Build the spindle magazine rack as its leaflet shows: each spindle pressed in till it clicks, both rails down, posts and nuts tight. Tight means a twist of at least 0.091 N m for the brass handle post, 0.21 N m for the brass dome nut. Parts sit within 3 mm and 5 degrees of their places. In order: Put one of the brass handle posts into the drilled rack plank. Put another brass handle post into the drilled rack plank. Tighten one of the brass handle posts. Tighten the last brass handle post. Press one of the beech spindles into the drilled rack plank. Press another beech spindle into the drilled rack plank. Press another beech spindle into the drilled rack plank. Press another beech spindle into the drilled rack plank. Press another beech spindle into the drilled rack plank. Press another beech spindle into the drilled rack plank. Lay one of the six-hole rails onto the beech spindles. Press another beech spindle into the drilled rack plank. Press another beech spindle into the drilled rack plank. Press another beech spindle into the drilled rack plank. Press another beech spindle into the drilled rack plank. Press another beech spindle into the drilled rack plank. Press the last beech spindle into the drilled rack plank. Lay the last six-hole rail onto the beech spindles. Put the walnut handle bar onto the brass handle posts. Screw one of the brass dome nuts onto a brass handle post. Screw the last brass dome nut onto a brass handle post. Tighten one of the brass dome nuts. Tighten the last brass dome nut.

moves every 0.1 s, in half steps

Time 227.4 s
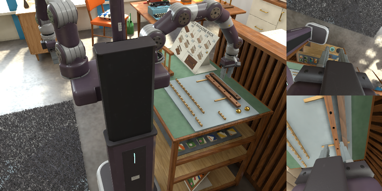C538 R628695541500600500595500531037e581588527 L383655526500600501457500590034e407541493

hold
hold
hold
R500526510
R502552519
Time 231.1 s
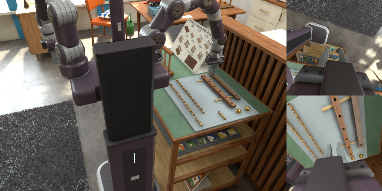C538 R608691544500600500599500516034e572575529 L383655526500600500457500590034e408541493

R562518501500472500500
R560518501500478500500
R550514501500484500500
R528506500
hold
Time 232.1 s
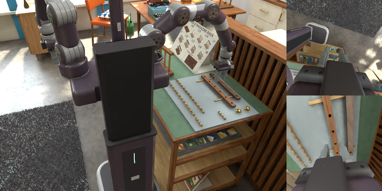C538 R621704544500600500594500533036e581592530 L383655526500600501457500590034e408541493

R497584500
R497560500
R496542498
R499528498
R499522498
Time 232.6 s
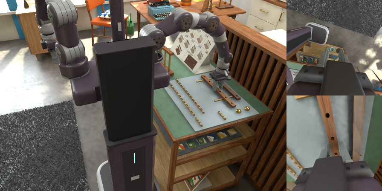C538 R621720544500600500594500533036e583605531 L383655526500600501457500590034e407541493

R499512498502500499500
hold
hold
R497498500500500500464
hold
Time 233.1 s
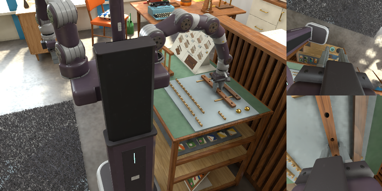C538 R621722544500600500594500533025e583607530 L383655526500600500457500590034e407541493

R500498500
hold
hold
hold
R497468500
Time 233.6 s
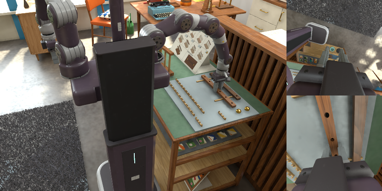C538 R621722544500600500594500533025e583607530 L383655526500600500457500590034e408541493

R494436499
R479408499
R458400498500502500500
R436406497500514500500
R418418497500526503500
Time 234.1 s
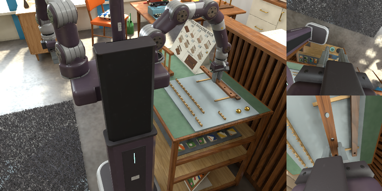C538 R614701544502600501596498529025e577585530 L383655526500600500457500590034e407541493

R408426497500532503500
R403430498500532503500
R401430498500530503500
R402430499500528503500
R403434511500524503500
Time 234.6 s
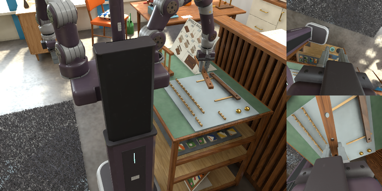C538 R590683544502600501600498502025e560563529 L383655526500600500457500590034e408541493

R407440528500518503500
R414448553500510503500
R425458573500504503500
R434466587500502503500
R434468594
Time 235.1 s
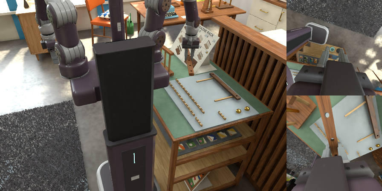C538 R569670558502600500600498493025e543553534 L383655526500600500457500590034e408541493

R437470594501502502500
R437470594501504502500
R437470591501498502500
R437470594501492502500
R437470594503482503500
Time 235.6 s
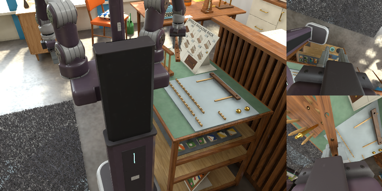C538 R553663583502600499600498494025e532552544 L383655526500600500457500590034e408541493

R435470591503474503500
R424476581501470502500
R412480573501468502500
R401486556501468502500
R391494544501468502500
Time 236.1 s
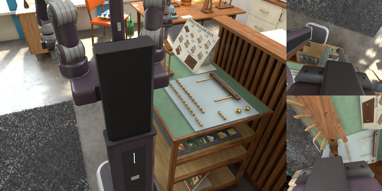C538 R533658603501600499598499519025e522554552 L383655526500600500457500590034e408541493

R388500536501468502500
R392508535501468502500
R407532541501474502500
R426556549501480502500
R456568548503488503500
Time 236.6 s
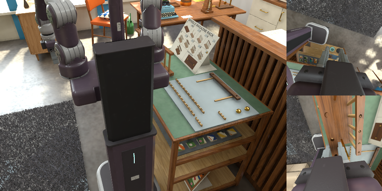C538 R508664614502600499591499542025e509561562 L383655526500600501457500590034e408541493

R479562538
R493538521
hold
hold
hold
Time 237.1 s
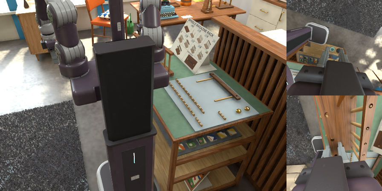C538 R505673619500600501590499544025e508568567 L383655526500600501457500590034e408541493

R484506490
R470512485500498500500
R473518486
R484518490
R494520492
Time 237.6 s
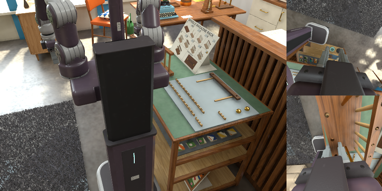C538 R500677617501600501589499545025e505570567 L383655526500600500457500590034e408541493

R497520497501500502500
R500520497
R502520499
R500518497
R499516498
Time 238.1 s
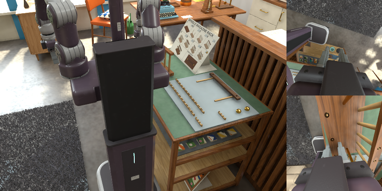C538 R500682617500600501589500545025e505573569 L383655526500600500457500590034e408541493

R499508498
R500504497
hold
hold
R500502497
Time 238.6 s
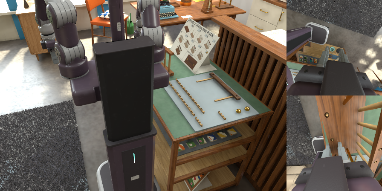C538 R500683617500600501589500545025e505574570 L383655526500600500457500590034e408541493

R499500498500500500511
R499498498
hold
hold
R502494496
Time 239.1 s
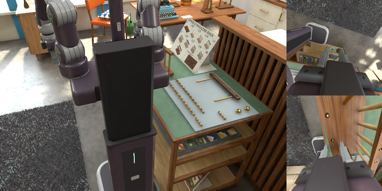C538 R500683617500600501589500545036e505574570 L383655526500600500457500590034e408541493

R504472489
R511450478500502500500
R527452447500504500500
R543470419499506498500
R552486405499502498500
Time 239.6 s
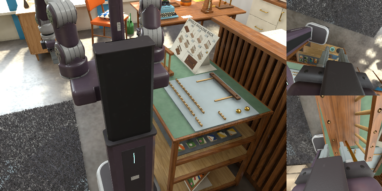C538 R506674605500600501591499542036e508563562 L383655526500600500457500590034e408541493

R552496402500494500500
R554502401498492501500
R556502404497494500500
R567504411499500498500
R578506422499506498500
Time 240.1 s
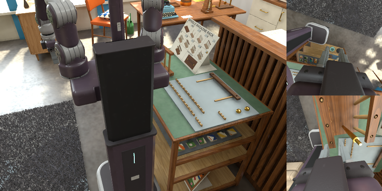C538 R522675581500600502589499545036e517555550 L383655526500600500457500590034e408541493

R591510437497512500500
R602512454499516498500
R605514462499518498500
R606514466499518498500
R607512468497518497500
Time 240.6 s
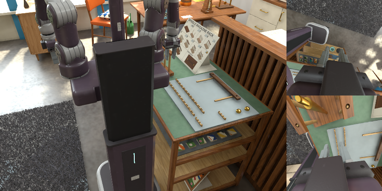C538 R547678570499600501595501532036e533556546 L383655526500600500457500590034e408541493

R610512468497516497500
R610512468500512497500
R607514468500510497500
R607514468497510497500
R607512468497508497500
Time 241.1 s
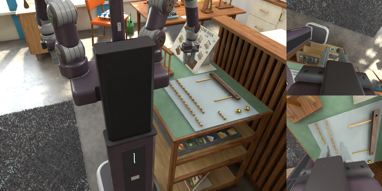C538 R575682562499600500598501522036e550562541 L383655526500600501457500590034e408541493

R607512468
R607512468500502497500
R607514468
R607514468
R607512468499496498500
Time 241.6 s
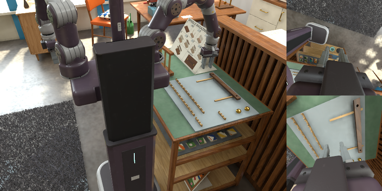C538 R603686555499600500598501520036e566571535 L383655526500600501457500590034e408541493

R606512469499494498500
R606512469500494497500
R607514468500492497500
R607514468500492497500
R603518469500490497500
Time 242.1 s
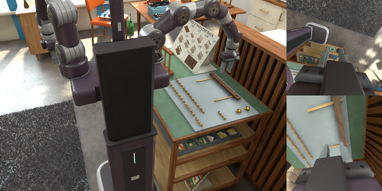C538 R630690547499600500596501527036e580585530 L383655526500600501457500590034e408541493

R578530476500490497500
R553538483500490497500
R527528492500492497500
hold
hold
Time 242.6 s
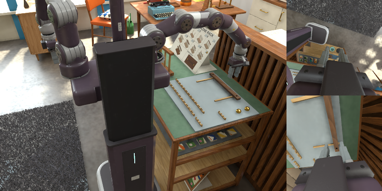C538 R640696544500600500594500533036e586599527 L383655526500600501457500590034e407541493

hold
R502544499
R502588499
R500604500500502500500
R500586500
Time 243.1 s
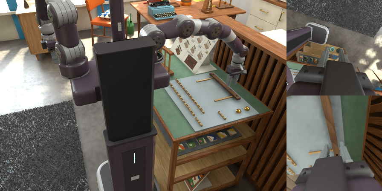C538 R641712544499600500595501532036e587611528 L383655526500600500457500590034e408541493

R499560498
R499542498500500497500
R497528500
R497522500
R500512500
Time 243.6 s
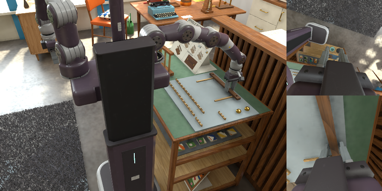C538 R640722544500600500595500532036e587623528 L383655526500600501457500590034e407541493

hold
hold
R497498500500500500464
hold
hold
